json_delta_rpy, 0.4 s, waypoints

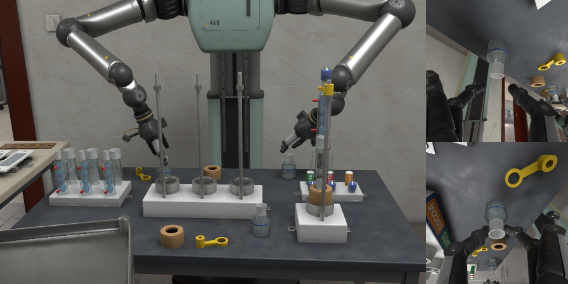R 336 -219 85, -10 33 -94, -96 -28 0, 20, tips 0 -20 144, 23 90 139, 0 17 145, -23 95 135. L 279 203 111, -46 -48 -74, 72 -69 0, 38, tips 0 29 145, 23 -101 131, 0 -27 147, -23 -101 131. Base. Camera 1784 105 611, -95 -10 -31, -10 99 -3

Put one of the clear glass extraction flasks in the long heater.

{"right": {"position": {"x": 25.5, "y": 8.5, "z": 50.9}, "rotation": {"roll": 0.0, "pitch": 0.0, "yaw": -6.5}, "grip": 0.04, "thumb": {"thumb_x": 0.0, "thumb_y": 14.0, "thumb_z": -5.0}, "index": {"index_x": 0.0, "index_y": -0.2, "index_z": -0.1}, "middle": {"middle_x": 0.0, "middle_y": -20.3, "middle_z": -7.9}, "ring": {"ring_x": 0.0, "ring_y": -11.2, "ring_z": 7.1}}, "left": {"position": {"x": -0.1, "y": 0.2, "z": 0.0}, "grip": 0.31, "thumb": {"thumb_x": 0.0, "thumb_y": 0.1, "thumb_z": -0.1}, "index": {"index_x": 0.0, "index_y": -2.9, "index_z": -2.9}, "middle": {"middle_x": 0.0, "middle_y": -0.1, "middle_z": 0.1}, "ring": {"ring_x": 0.0, "ring_y": -2.9, "ring_z": -2.9}}}
